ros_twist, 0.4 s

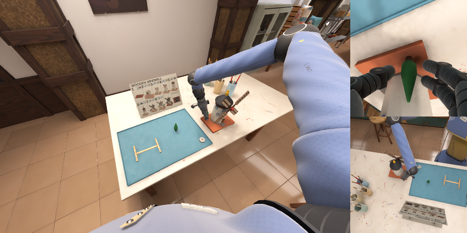R 784 -290 77, 1 -37 -93, 100 -1 1, 46, tips 0 -35 177, 15 33 178, -15 34 179. Base. Head -3 47. Camera 138 -10 776, 68 -3 -74, -5 -100 0

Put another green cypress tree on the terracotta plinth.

twist: {linear: {x: -0.011, y: 0.073, z: 0.103}, angular: {x: 0.03, y: 0.02, z: 0.57}}
gripper: {position: 0.044}
thumb: {thumb_x: 0.000, thumb_y: 0.003, thumb_z: 0.000}
index: {index_x: 0.000, index_y: -0.002, index_z: 0.000}
middle: {middle_x: 0.000, middle_y: -0.003, middle_z: 0.000}
cmd_vel: {linear: {x: 0.000, y: 0.000}, angular: {z: 0.000}}
head: {pan: 0.00, tilt: 0.00}
